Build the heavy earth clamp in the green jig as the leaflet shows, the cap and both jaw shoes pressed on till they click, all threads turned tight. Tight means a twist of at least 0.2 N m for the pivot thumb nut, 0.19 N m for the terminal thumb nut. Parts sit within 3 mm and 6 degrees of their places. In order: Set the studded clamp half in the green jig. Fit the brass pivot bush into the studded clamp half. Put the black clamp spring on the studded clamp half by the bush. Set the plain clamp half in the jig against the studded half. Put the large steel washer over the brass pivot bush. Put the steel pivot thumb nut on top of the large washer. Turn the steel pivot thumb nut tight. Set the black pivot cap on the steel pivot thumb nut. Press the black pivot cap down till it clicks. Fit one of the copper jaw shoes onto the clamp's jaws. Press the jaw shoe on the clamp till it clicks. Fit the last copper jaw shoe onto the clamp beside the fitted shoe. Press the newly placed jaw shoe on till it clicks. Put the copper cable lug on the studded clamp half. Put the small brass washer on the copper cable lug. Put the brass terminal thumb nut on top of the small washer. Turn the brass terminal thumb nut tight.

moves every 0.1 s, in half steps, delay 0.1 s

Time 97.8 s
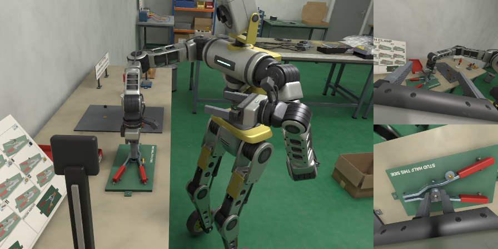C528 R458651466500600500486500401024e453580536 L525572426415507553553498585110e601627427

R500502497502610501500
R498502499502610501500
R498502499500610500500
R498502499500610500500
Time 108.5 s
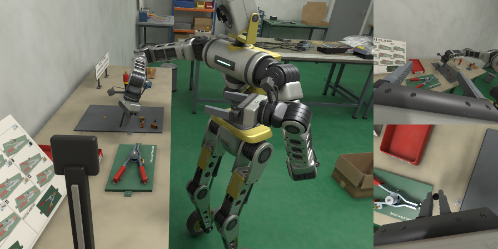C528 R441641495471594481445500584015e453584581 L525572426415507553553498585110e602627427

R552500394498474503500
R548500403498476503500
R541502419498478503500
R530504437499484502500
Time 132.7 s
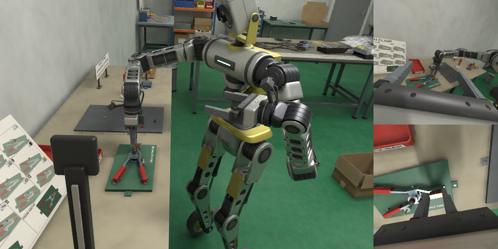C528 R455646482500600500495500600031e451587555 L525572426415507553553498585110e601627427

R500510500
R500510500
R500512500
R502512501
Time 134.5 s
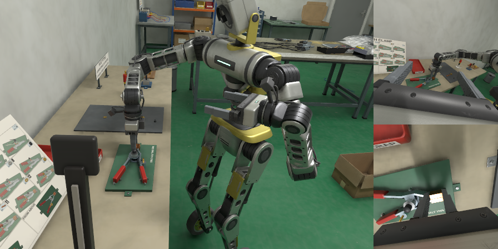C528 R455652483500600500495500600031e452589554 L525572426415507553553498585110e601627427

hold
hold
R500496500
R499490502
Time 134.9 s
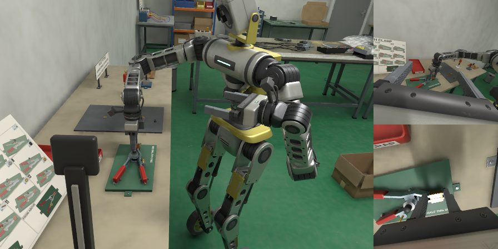C528 R455652483501600500495500600040e452589554 L525572426415507553553498585110e601627427

R499486512
R497490528
R497498533
R499504524
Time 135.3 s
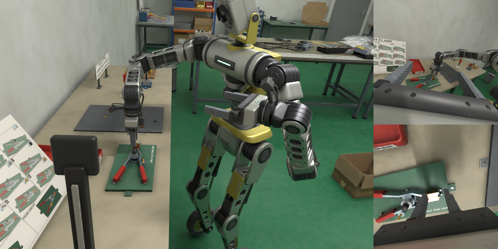C528 R455649487501600500495500600040e451588559 L525572426415507553553498585110e601627427

R499510512
R499520504
R499524502
R502528501
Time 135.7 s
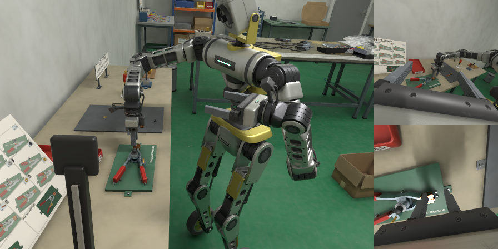C528 R454651489500600500495500600040e451589561 L525572426415507553553498585110e601627427

R502532501
R500532503503500500500
R500524503
R500504503
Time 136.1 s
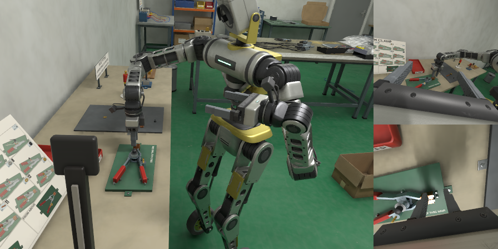C528 R454651489500600498495502600039e451589561 L525572426415507553553498585110e601627427

R500492503
R500490500
hold
hold
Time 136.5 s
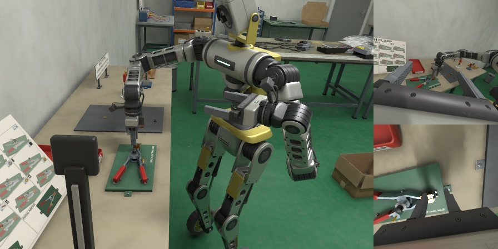C528 R454650489500600500495500600040e451589561 L525572426415507553553498585110e601627427

hold
R500480500
R502460501
R500442507500506500500
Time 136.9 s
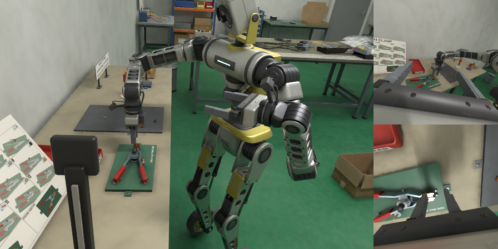C528 R454646489500600500495500600040e451587561 L525572426415507553553498585110e601627427

R500438517499516502500
R501452536499532504500
R503476555498546506500
R505500574497562508500
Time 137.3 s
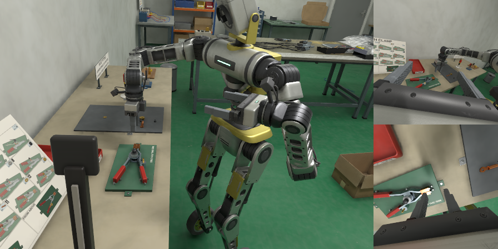C528 R455636496497600499518502598040e450583569 L525572426415507553553498585110e601627427

R505516586495574506500
R506522592492578507500
R506522592491578508500
R504520591491578508500
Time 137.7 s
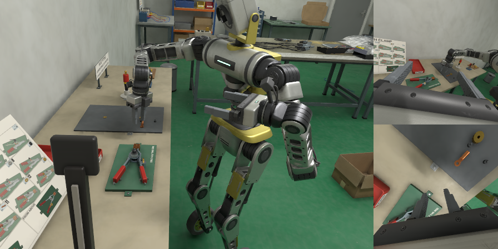C528 R456640516490599497568509573040e456583590 L525572426415507553553498585110e601627427

R504520588490576507500
R506518582488570506500
R504516571489560504500
R503510545493540502500
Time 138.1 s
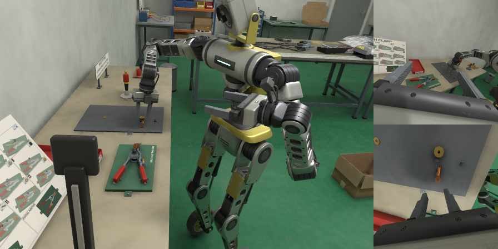C528 R456644534483598495594518528040e467578608 L525572426415507553553498585110e601627427

R500506523497520500500
R500504510497510500500e514512508
R500502510497508500500e522530511
R503502512500510500500e522534514
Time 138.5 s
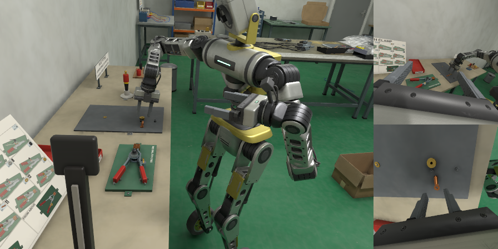C528 R457644537482598494597519517040e469578611 L525572426415507553553498585110e601627427

R502504511499510502500e523532512
R499504512497510500500e528534513
R500504513497510500500e530536513
R501502516499512502500e530534513
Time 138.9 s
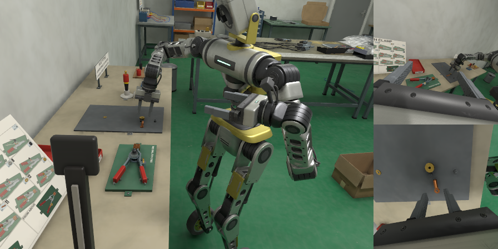C528 R457645540481598495598519509040e475585614 L525572426415507553553498585110e601627427

R500502513499510502500e523522510
hold
hold
hold
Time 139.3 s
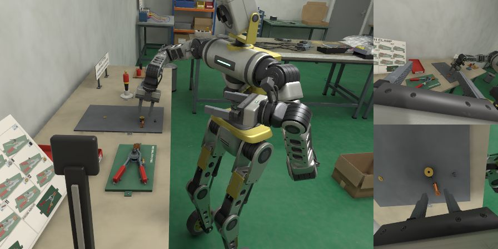C528 R457645542480598495598520504040e479590616 L525572426415507553553498585110e601627427

hold
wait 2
R496510499503500490486
R493522500506500479500
R490534497506498475500
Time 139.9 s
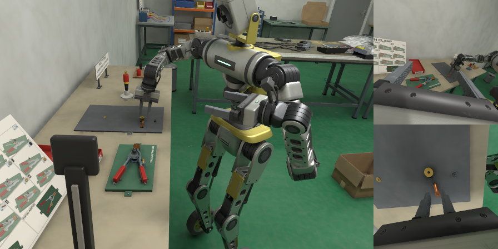C528 R456648542488599497599512504026e479593614 L525572426415507553553498585110e601627427

R490540497506498475500
R494538498505498484500
R497532500
R500524500
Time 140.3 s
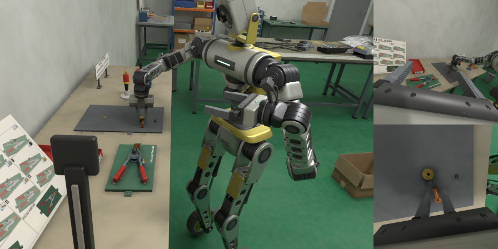C528 R454655542501600500600499506026e478600610 L525572426415507553553498585110e601627427

R502516501
hold
R500502500
hold
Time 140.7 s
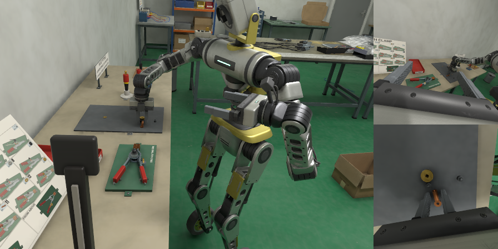C528 R455658542500600500600500505026e479601610 L525572426415507553553498585110e601627427

hold
R500500500500500500474
hold
hold
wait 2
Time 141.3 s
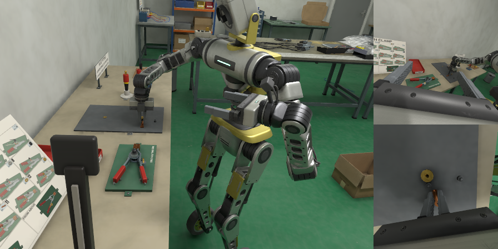C528 R455658542500600500600500505011e479601610 L525572426415507553553498585110e601627427

hold
R500478500496500505500
R498456499494500511500
R499434494495496516500
R504422485493486520500
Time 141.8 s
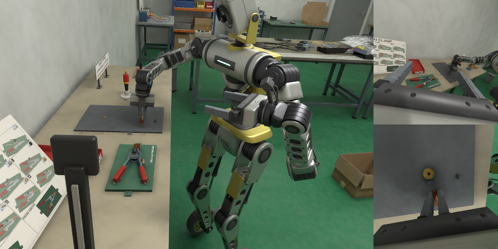C528 R454651541494600498600506506011e479598611 L525572426415507553553498585110e601627427

R505432466493468520500
R509454449497450518500
R511478433501434516500
R511490423502424517500
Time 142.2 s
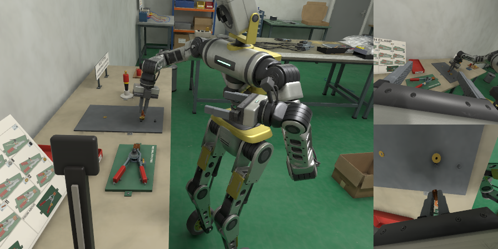C528 R456639533482598490592520534011e476596610 L525572426415507553553498585110e601627427

R511494418504422515500
R513496417506422515500
R511498416508420516500
R511496418509420514500
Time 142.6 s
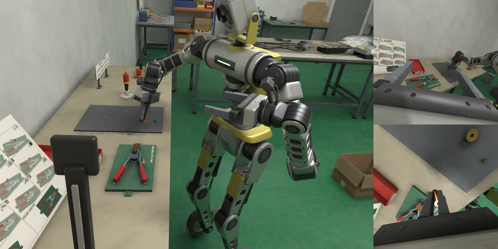C528 R459637513479596482547527584011e468607591 L525572426415507553553498585110e601627427

R511496418510422513500
R511498418509422514500
R513498417512422514500
R514498418513422512500
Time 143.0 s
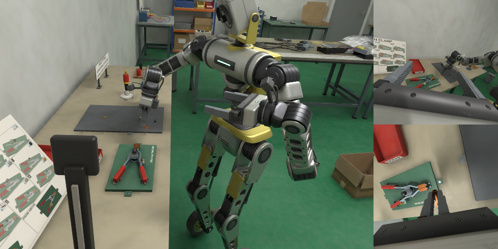C528 R462637494481596478489520597011e462608574 L525572426415507553553498585110e601627427

R511500418514420511500
R511502418517420510500
R511504418518422509500
R511506418521422506500
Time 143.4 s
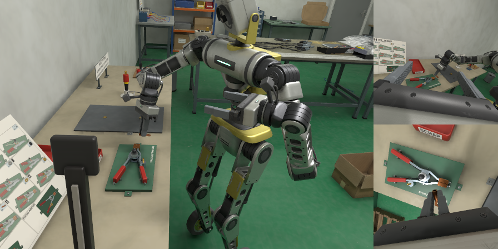C528 R464637479485597480440507580011e459605560 L525572426415507553553498585110e601627427

R511506418520422503500
R510506420520422500500
R510508427517428498500
R509512434515436496500
